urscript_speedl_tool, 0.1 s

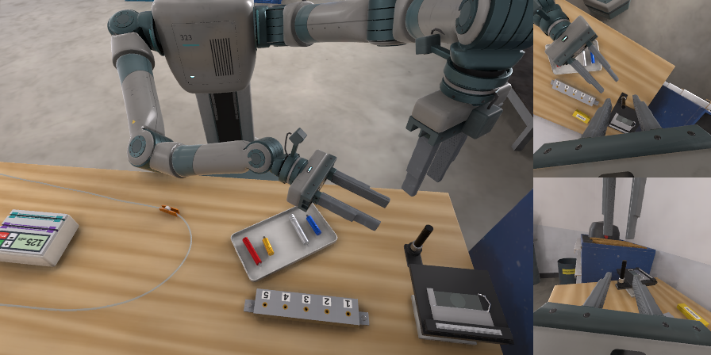R 198 497 333, 85 11 -52, -52 -1 -85, 50. L 250 398 329, 1 100 -5, 87 2 49, 50. Camera 635, -2 76 65, 100 3 0

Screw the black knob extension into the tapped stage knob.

speedl(in_tool([0.000, 0.000, 0.000, 0.00, 0.00, 0.00]), a=5) # right
rq_move(156) # right
speedl(in_tool([-0.001, 0.001, 0.004, 0.00, 0.00, 0.00]), a=5) # left
rq_move(156) # left
